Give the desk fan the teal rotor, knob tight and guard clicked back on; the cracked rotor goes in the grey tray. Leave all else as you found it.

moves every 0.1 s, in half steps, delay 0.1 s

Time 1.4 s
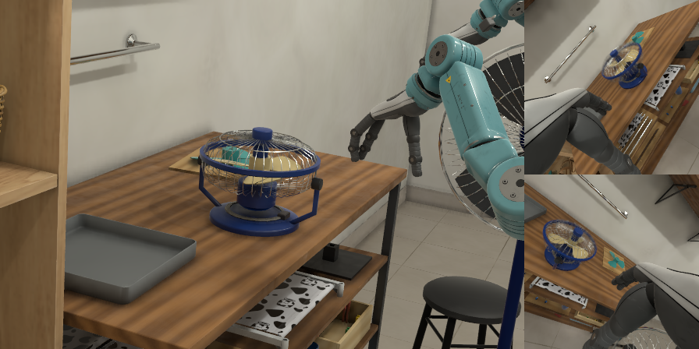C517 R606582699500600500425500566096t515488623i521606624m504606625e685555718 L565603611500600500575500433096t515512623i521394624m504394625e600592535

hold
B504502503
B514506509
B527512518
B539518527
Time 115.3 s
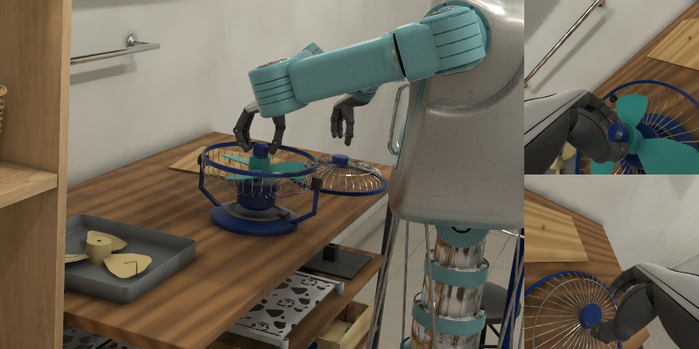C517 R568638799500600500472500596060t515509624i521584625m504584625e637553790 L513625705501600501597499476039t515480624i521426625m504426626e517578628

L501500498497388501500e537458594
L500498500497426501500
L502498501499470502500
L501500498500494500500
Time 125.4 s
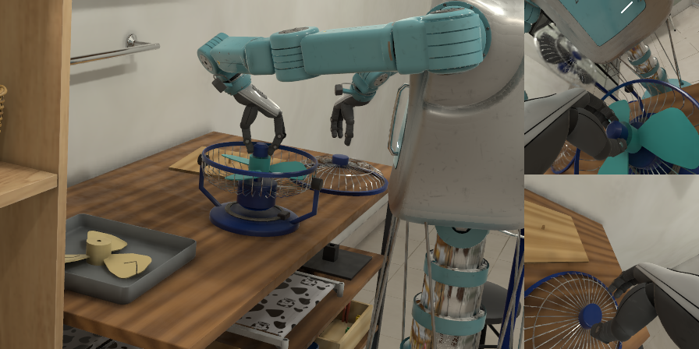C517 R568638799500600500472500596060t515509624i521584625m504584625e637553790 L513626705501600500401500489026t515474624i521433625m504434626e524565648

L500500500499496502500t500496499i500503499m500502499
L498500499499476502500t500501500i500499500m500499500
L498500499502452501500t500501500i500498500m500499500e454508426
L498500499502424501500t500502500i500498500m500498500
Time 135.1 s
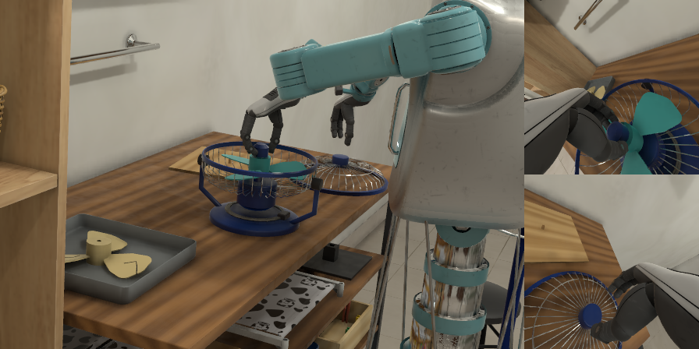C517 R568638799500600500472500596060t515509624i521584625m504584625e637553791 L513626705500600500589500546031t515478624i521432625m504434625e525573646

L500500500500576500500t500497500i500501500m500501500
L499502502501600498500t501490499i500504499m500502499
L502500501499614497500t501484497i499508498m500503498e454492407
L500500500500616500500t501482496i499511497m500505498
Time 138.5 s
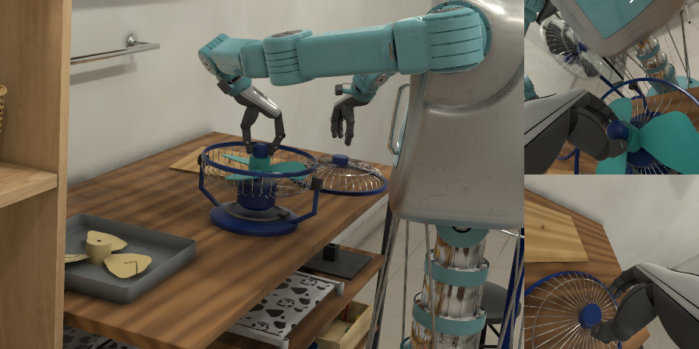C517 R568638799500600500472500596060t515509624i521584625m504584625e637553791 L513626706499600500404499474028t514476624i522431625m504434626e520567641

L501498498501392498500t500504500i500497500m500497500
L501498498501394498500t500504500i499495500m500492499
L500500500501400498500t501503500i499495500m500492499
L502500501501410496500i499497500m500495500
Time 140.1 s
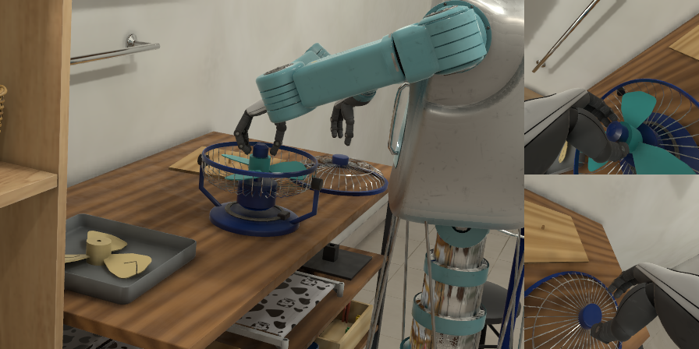C517 R568638799500600500472500596060t515509624i521584625m504584625e637553791 L513626705501600500600499501040t515480624i521426626m504425625e521579634

L501496498499434502500
hold
L498500499500496500500
hold
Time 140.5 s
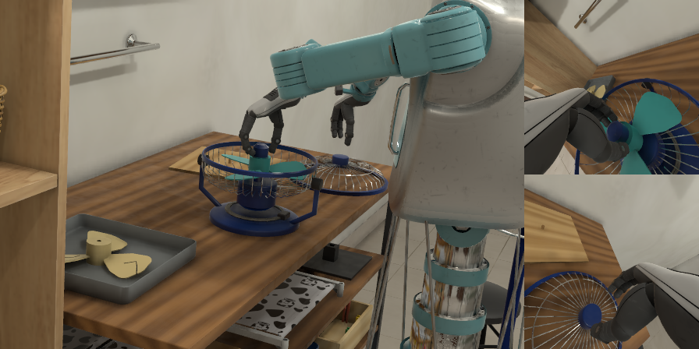C517 R568638799500600500472500596060t515509624i521584625m504584625e637553791 L514626705500600500587500549040t515480624i521426626m504425625e525573646

hold
L502500501i500501500
Lt500495500i500506500m500505500
hold
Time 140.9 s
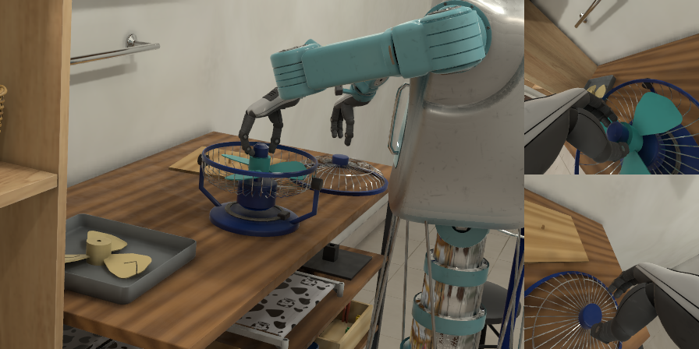C517 R568638799500600500472500596060t515509624i521584625m504584625e637553791 L513626705500600500587500549040t515480624i521426626m504425625e526573646

L500500500500502500500i500506500m500505500
Lt500499500i500506500m500505500
Lt500501500i500501500m500505500
L500500500500504500500m500505500
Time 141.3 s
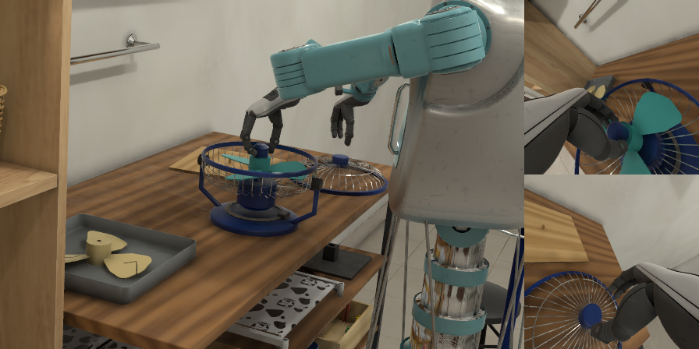C517 R568638799500600500472500596060t515509624i521584625m504584625e637553790 L513626705500600500587500549030t515477624i521432626m504432625e525573646

L500500500500520500500m500505500e487490489
L500500500500536500500t500493499i500507498m500502499
L500500500500546500500t501481496i499515496m500505498
L499500502500550500500t502475493i499518495m500506497
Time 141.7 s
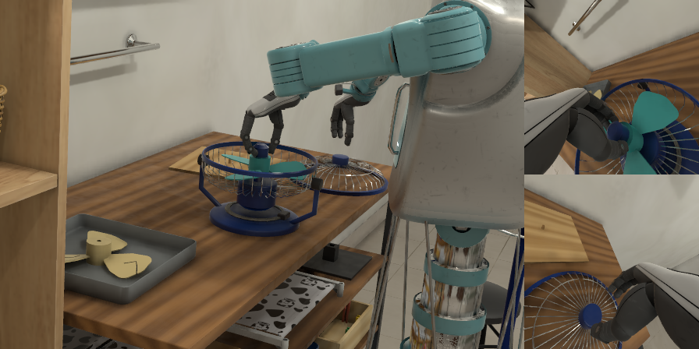C517 R568638799500600500472500596060t515509624i521584625m504584625e637553790 L513626705500600500593500537029t515477624i521432626m504435626e523572643

L499500502500552500500t502473491i499519494m501508497
L500498500500552500500
L500498500500552500500t503473491i499519493m501509496
L500498500501550498500e480502455
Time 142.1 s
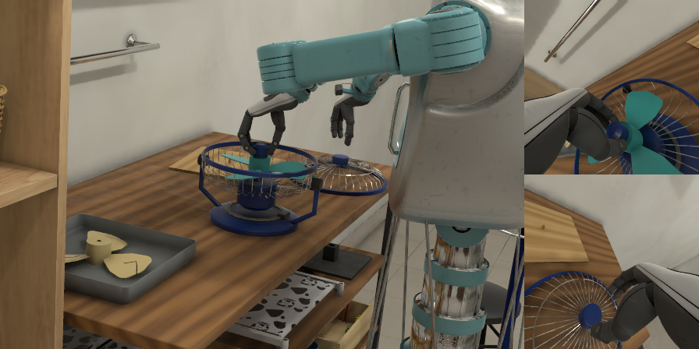C517 R568638799500600500472500596060t515509624i521584625m504584625e637553790 L513626705500600500600500501024t515475624i522434625m504436625e518570636

L500498500501550498500
L500498500500552500500
L500498500500552500500
L500498500500550500500
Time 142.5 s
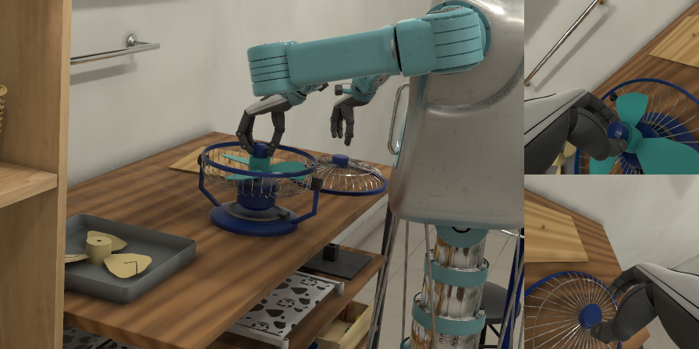C517 R568638799500600500472500596060t515509624i521584625m504584625e637553790 L513626705500600500593500464024t515475624i522435625m504436625e514569627

L500498500500550500500
L500498500500552500500
L500498500499552497500e487478466
L500498500498552499500
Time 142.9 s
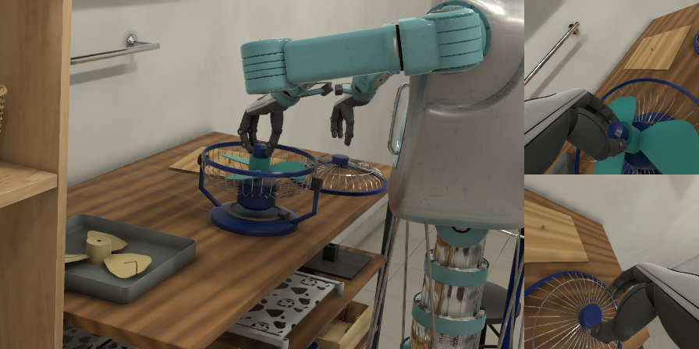C517 R568638799500600500472500596060t515509624i521584625m504584625e637553790 L513626705499600500574500433024t515475624i522435625m504436625e511567619

L500498500500552500500m500508497
L500498500500552500500t503473491
L500498500500552500500
L501500498500552500500e493468489
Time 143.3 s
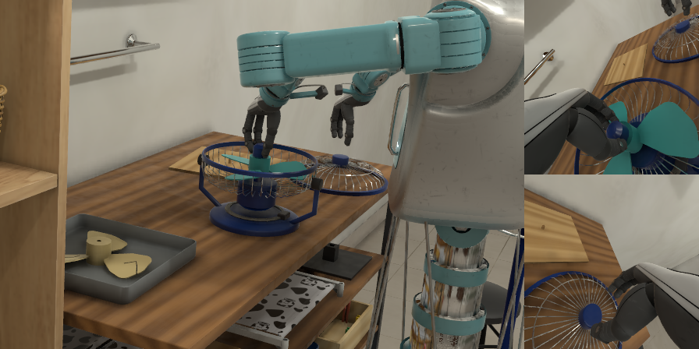C517 R568638799500600500472500596060t515509624i521584625m504584625e637553790 L513626705500600500544500410024t515475624i522434625m504436625e509563613

L501500498498552499500t504471490i498521493m501509497
L501500498498550499500
L499500497498550499500t504468488i499523491m501510496
L499500497500552500500t504465486i499526490m500511496
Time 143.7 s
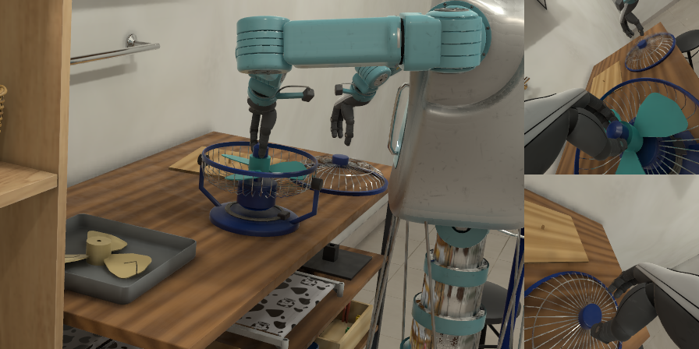C517 R568638799500600500472500596060t515509624i521584625m504584625e637553790 L513626705500600500508500400024t516474624i521434626m504436625e508558612

L500500500500552500500t503464484i499527489m500512495
L501500498498552499500
L498498499498554499500i501528489
L501498498500554500500
